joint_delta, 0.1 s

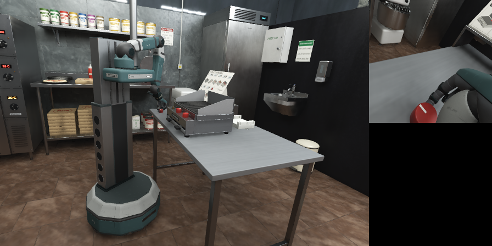R joints -94 67 124 -50 22, 1 417 800, -22 5 -97, 22 98 0, 17, tips 15 24 124, 18 68 125, 6 44 66. Torso joints 774. Base. Camera 1134 -871 1205, -54 79 -29, 82 58 6

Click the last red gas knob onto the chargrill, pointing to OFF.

R499480515504501485t503529491i502472490m500500498
